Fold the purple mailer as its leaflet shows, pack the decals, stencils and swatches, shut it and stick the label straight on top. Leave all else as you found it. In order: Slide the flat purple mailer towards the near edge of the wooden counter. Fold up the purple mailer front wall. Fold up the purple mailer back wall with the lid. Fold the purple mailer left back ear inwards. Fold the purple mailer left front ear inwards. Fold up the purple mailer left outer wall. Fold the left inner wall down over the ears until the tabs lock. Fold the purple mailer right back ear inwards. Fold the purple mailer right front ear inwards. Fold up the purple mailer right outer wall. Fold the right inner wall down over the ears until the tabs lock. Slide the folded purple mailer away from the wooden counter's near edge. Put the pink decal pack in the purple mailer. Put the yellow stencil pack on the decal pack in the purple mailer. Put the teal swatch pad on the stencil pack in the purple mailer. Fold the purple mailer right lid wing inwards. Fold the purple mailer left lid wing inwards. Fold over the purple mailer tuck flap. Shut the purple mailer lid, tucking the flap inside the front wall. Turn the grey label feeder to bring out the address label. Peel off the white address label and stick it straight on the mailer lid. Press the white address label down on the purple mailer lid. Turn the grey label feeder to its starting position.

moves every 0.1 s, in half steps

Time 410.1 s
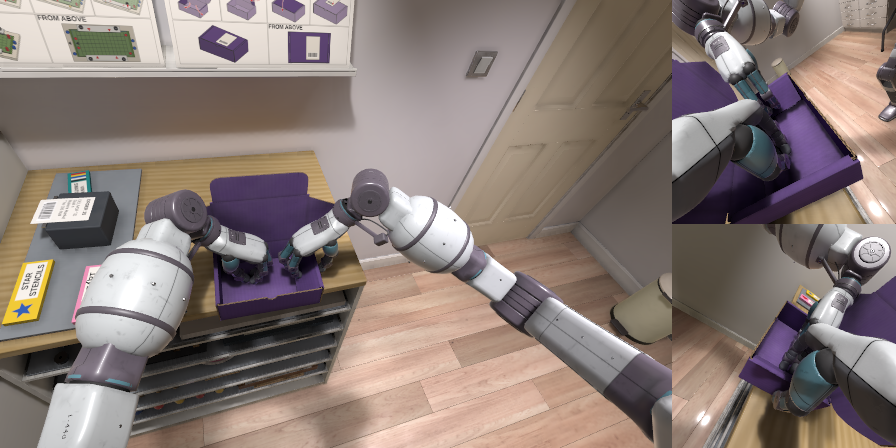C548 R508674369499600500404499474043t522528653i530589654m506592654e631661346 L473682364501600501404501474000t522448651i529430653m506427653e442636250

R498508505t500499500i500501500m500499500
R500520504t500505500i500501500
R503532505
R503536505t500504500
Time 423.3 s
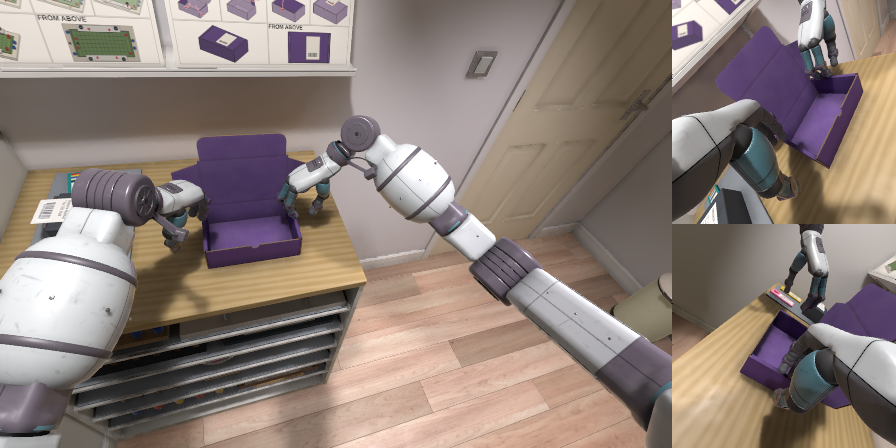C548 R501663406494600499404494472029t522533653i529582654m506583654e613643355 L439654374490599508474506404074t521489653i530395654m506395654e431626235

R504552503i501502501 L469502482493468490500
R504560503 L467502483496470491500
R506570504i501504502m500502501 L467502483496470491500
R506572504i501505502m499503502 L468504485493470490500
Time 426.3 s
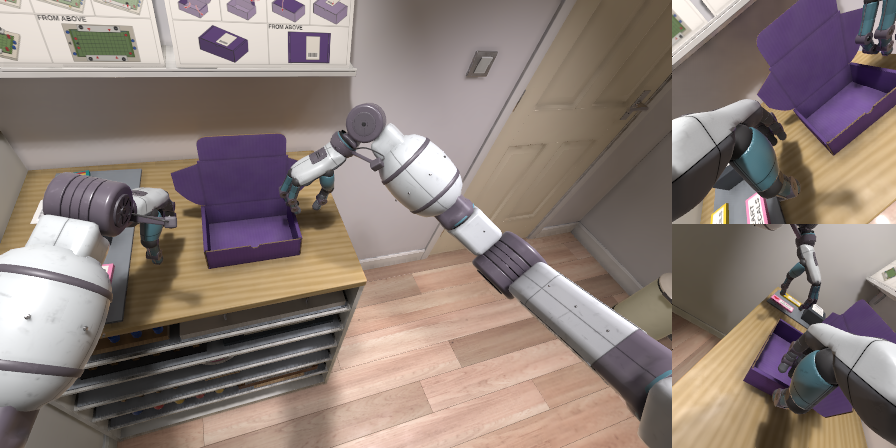C548 R503653402497600499404496472031t522533653i530584655m506584654e616642358 L429654366500600500510500401074t521489653i530395654m506395654e427624228

R496500479500498500500 L499502476500498500500 B508501496
R496500478 L500500473 B509501495
R497502477500498500500 L499500471500498500500 B510500495
R496504475 L500502469499498498500 B511500495
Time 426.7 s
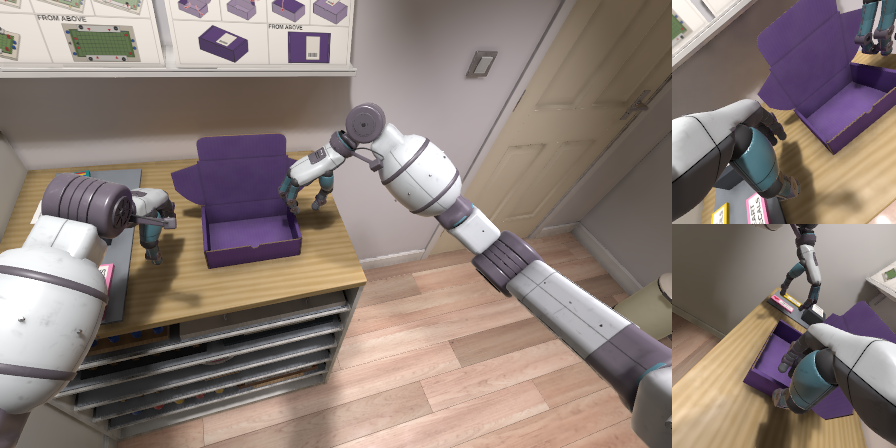C548 R503653401496600500404497472031t522533653i530584655m506584654e617644360 L429654366500600500510500401074t521489653i530395654m506395654e423624228

R496502473498498501500 L499502467499496498500 B512501494
R495500471498496501500 L497500463 B512501493
R495500467 L497500459500498500500 B513500493
R496500464499496498500 L499500458500496500500 B514500493
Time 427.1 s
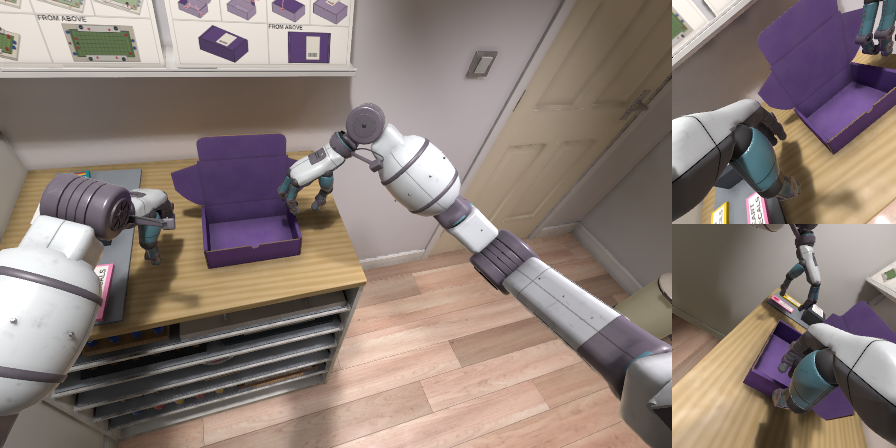C548 R502653401496600499404496472031t522533653i530584655m506584654e617646363 L429654365500600501511501401074t521489653i530395654m506395654e419624228

R496500466 L501500457 B515501492
R494502465500496500500 L500502455499498498500 B516501492
R493502463500496500500 L497502454497496499500 B516500492
R492500462500496500500 L496502453e492484453 B516500492
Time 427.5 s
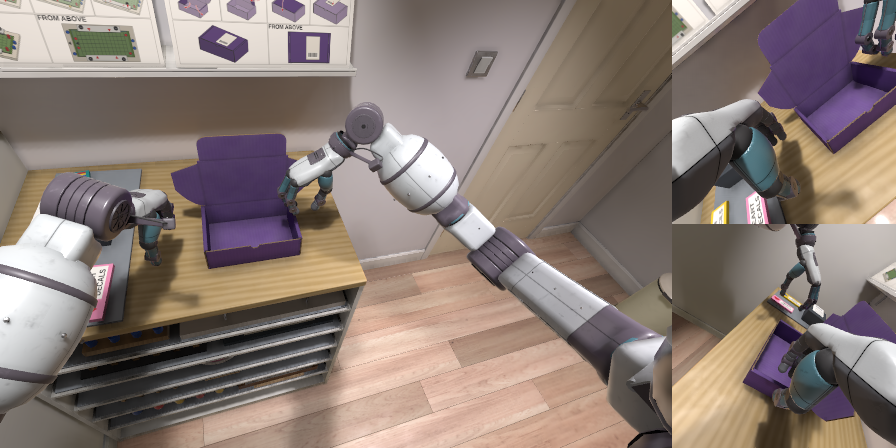C548 R502653401497600499404497472031t522533653i530584655m506584654e618648367 L428654365500600500511500401074t521489653i530395654m506395654e414623228

R496500460 L501498453500496500500 B517501491
R496500460498496501500 L500498451 B517501491
R494502461 L497502450499496498500 B517501491
R492500462499496498500 L498500452 B517500491
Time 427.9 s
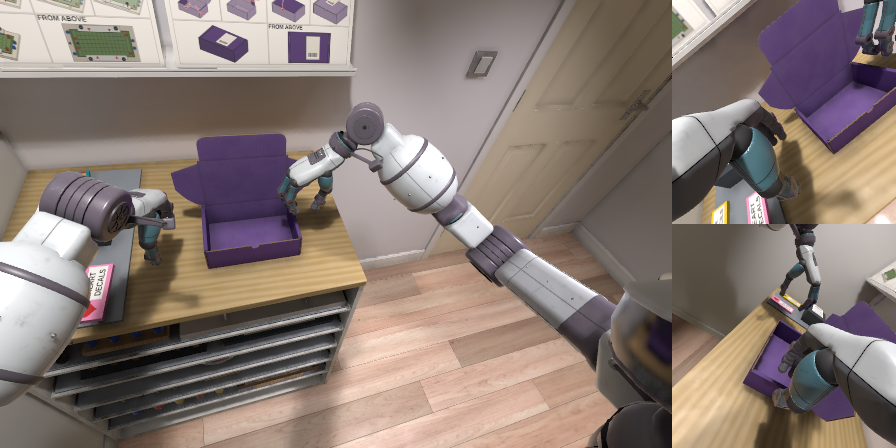C548 R502653401496600499404496472031t522533653i530584655m506584654e619651371 L428654365500600500511500401074t521489653i530395654m506395654e409619228

R494498461499496498500 L500500451500496500500 B517500491
R496500460500496500500 L500502451 B516501492
R496500462500496500500 L498500452499496498500 B516501492
R494500461500496500500 L498500452499496498500 B516501492
